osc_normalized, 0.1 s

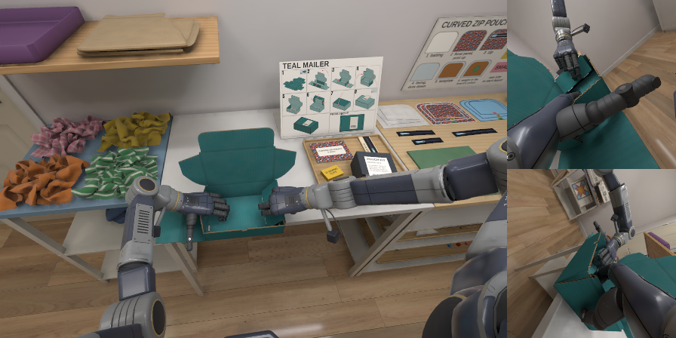R 485 -120 861, 46 17 -87, -7 99 16, 41, tips 15 19 124, 24 78 125, 6 73 125, -10 43 56, -22 42 50. L 495 79 811, 4 -24 -97, 2 97 -24, 52, tips 123 -15 39, 23 -81 105, 5 -84 107, -13 -78 106, -32 -69 91. Base. Head -7 49. Camera 111 -10 1489, 65 -8 -75, -12 -99 0

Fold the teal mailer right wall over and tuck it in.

[-0.006, 0.008, 0.009, 0.057, 0.001, 0.031, 0.10, 0.000, -0.014, 0.000, 0.000, 0.010, 0.000, 0.000, 0.009, 0.000, 0.000, 0.000, 0.000, 0.000, 0.000, 0.000, -0.001, -0.006, 0.001, 0.000, 0.000, 0.000, -0.10, 0.000, 0.000, 0.000, 0.000, 0.000, 0.000, 0.000, 0.000, 0.000, 0.000, 0.000, 0.000, 0.000, 0.000, 0.000, 0.000, 0.000, 0.000, 0.000, 0.000]
